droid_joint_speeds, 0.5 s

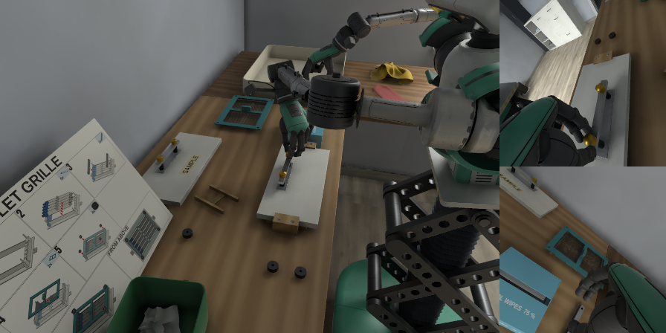R joints 75 104 -67 136 71 -57 41, 411 -342 155, 0 -1 -100, 100 0 0, 34, tips 14 23 124, 24 71 126, 7 72 126, -10 40 66, -21 39 60. L joints 98 -2 -102 66 105 -115 -164, 442 -12 79, -1 -1 -100, 61 -79 0, 13, tips 17 -32 125, 24 -62 127, 6 -58 125, -10 -43 56, -22 -42 51. Torso joints 224. Camera 334 863 638, 21 -79 -57, -97 -25 0

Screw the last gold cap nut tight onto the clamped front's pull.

[0.00, 0.00, 0.00, 0.00, 0.00, 0.00, 0.00, 0.65, 0.000, 0.000, 0.000, 0.000, 0.000, 0.000, 0.000, 0.000, 0.000, 0.000, 0.000, 0.000, 0.000, 0.000, 0.000, 0.00, 0.00, 0.00, 0.00, 0.00, 0.00, 0.00, 0.66, -0.003, 0.017, 0.000, 0.001, -0.018, -0.001, 0.000, -0.021, 0.002, 0.000, 0.005, 0.011, 0.000, 0.005, 0.012, 0.000]
